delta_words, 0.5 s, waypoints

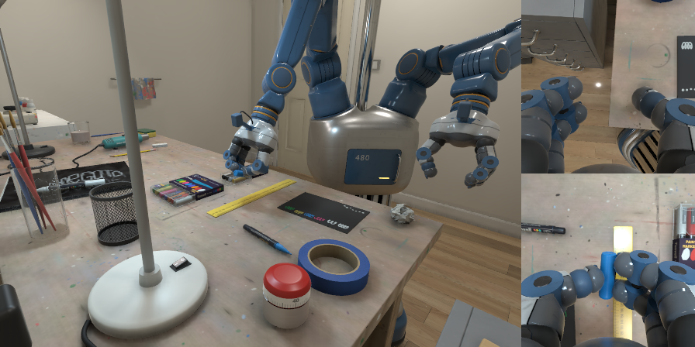R -35 206 613, -35 87 -35, -71 -1 70, 7, tips 0 -15 108, 16 14 110, -15 15 110. L 363 167 508, -31 87 -40, -79 0 61, 44, tips 0 34 116, 15 -32 117, -15 -33 117. Camera 304, 1 33 94, 100 -2 0

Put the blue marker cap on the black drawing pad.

R left 182 down 1 away 50 tipnear 1 cw 9 tipleft 1 close 7t500504498i500496498m500497497 L right 0t500500500i500500500m500500500
